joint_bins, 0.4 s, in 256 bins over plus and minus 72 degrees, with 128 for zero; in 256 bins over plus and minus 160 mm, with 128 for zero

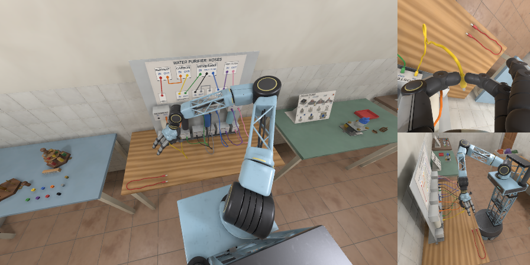R joints 40 72 79 122 -75 53 -37, 584 235 1123, 0 31 -95, -40 87 29, 6, tips 0 -18 157, 30 95 176, 0 11 160, -30 95 176. Torso joints 740. Base. Head -16 50. Camera 14 182 1888, 62 -18 -77, -28 -96 0

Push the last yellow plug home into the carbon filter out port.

149 131 134 121 141 128 129 0 128 128 128 128 128 128 128 128 128 128 128 128 127 128 128 128 128 128
